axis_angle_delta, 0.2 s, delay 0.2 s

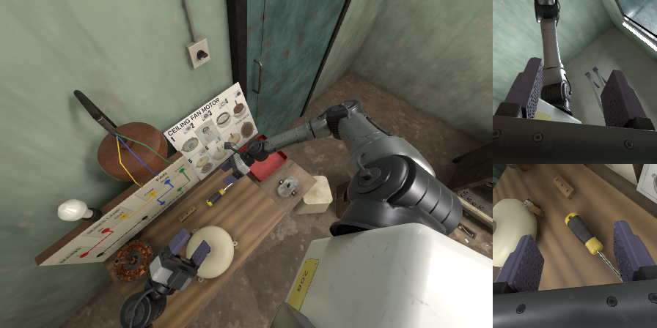R 427 -262 948, 45 77 -46, 67 -63 -40, 74. L 318 -1 1165, -8 -99 10, 67 2 74, 63. Base. Camera 193 -52 1675, 23 -37 -90, -85 -53 0

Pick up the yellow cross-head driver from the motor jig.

right position: -0.6 -0.2 -2.8; rotation: -0.42 -0.48 0.77 32.4; gripper: 7.0
left position: 0.4 -0.2 -4.3; rotation: 0.42 -0.86 -0.29 36.1; gripper: 5.8
base: 0.0 0.0 0.0
